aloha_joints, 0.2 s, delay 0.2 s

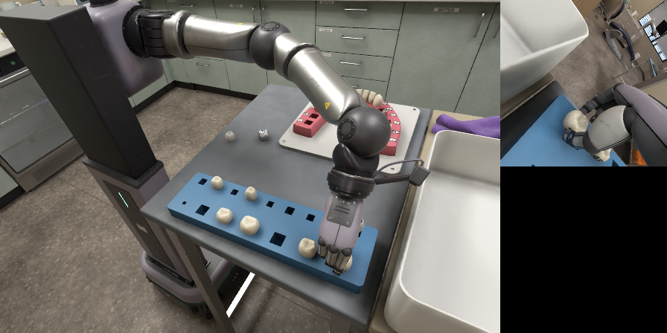R joints 78 80 -72 52 58 -59 55, -177 -694 44, 0 0 -100, -100 -5 0, 15, tips 13 20 105, 13 58 105, 6 36 61, -8 33 55. Torso joints 775. Base. Camera -428 -746 477, 58 46 -67, 52 -84 -13
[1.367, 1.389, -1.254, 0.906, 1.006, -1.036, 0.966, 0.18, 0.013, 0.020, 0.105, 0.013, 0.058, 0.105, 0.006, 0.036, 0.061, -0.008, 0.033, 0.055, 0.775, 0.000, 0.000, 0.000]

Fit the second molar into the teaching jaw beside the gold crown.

[1.363, 1.371, -1.419, 0.940, 1.156, -1.139, 0.883, 0.00, 0.014, 0.032, 0.101, 0.015, 0.045, 0.102, 0.006, 0.036, 0.057, -0.008, 0.033, 0.052, 0.775, 0.000, 0.000, 0.000]
